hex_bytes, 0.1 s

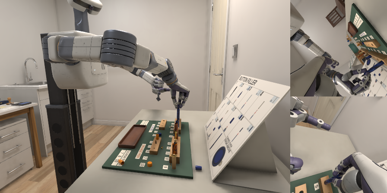R 166 211 840, 0 100 0, 85 0 53, 3, tips 15 37 124, 24 54 125, 6 55 125, -10 43 56, -22 42 51. L 117 146 934, 60 0 -80, 80 0 60, 96, tips 15 12 123, 23 -106 124, 6 -106 125, -10 -40 66, -21 -39 60. Base. Camera 1121, -1 18 98, 100 3 0

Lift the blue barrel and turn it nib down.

8018007C6800800800FFF80080080080080080080080080080080080080080080080B7FE82482A80080024F8007B580680686080780084D800800800800800800800800800800
